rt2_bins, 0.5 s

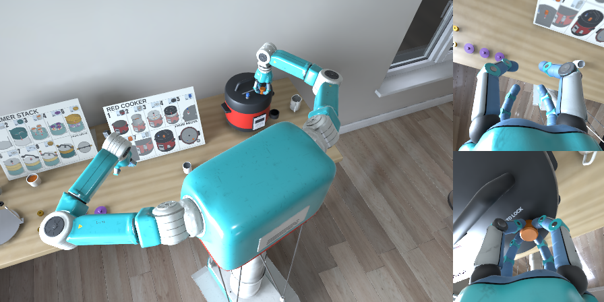R 508 -433 244, 2 0 -100, -100 4 -2, 20, tips 0 -15 122, 16 0 122, 0 18 122, -17 0 122. L 442 299 321, 42 1 -91, 65 -70 29, 48, tips 0 31 123, 30 0 123, 0 -31 123, -31 0 123. Base. Camera -376 372 1356, 49 -33 -80, -57 -82 -1

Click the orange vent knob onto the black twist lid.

0 128 128 131 128 128 128 245 129 124 132 134 127 135 130 134 134 124 127 131 128 128 128 128 128 128 158 128 128 128 128 128 128 128 128 128 128 128 128 128 128 128
